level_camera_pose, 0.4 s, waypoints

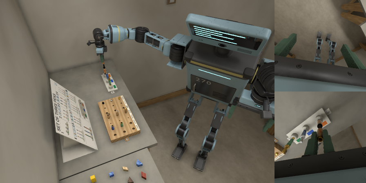R -282 819 1234, 0 100 0, -1 0 100, 14. L 395 576 445, 0 100 0, -85 0 53, 110. Base. Camera 988, -1 68 73, 100 2 0
R429705558500600500499500600014 L599644361500600500415500553110 B500500500

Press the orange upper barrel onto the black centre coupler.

R429710558501600500499500600000 L599644361500600500415500552110 B500499500
